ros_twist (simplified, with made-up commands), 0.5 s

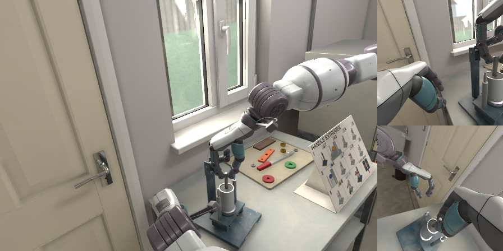R 718 -288 198, 1 9 -100, 98 18 3, 1, tips 21 42 153, 24 72 155, 9 56 79. L 833 -164 116, 0 -48 -88, -79 54 -30, 20, tips 22 -38 153, 30 -78 154, 6 -78 155. Base. Camera 575 329 663, 34 -84 -42, -94 -33 -9

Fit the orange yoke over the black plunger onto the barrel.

right_twist: {linear: {x: 0.000, y: 0.000, z: 0.000}, angular: {x: 0.00, y: 0.00, z: 0.00}}
right_gripper: {position: 0.005}
right_thumb: {thumb_x: 0.000, thumb_y: -0.006, thumb_z: 0.000}
right_index: {index_x: -0.001, index_y: 0.007, index_z: 0.000}
right_middle: {middle_x: 0.000, middle_y: 0.000, middle_z: 0.009}
left_twist: {linear: {x: 0.000, y: 0.000, z: 0.000}, angular: {x: 0.00, y: 0.00, z: 0.00}}
left_gripper: {position: 0.020}
left_thumb: {thumb_x: 0.000, thumb_y: 0.000, thumb_z: 0.000}
left_index: {index_x: 0.000, index_y: 0.000, index_z: 0.000}
left_middle: {middle_x: 0.000, middle_y: 0.000, middle_z: 0.000}
cmd_vel: {linear: {x: 0.000, y: 0.000}, angular: {z: 0.000}}
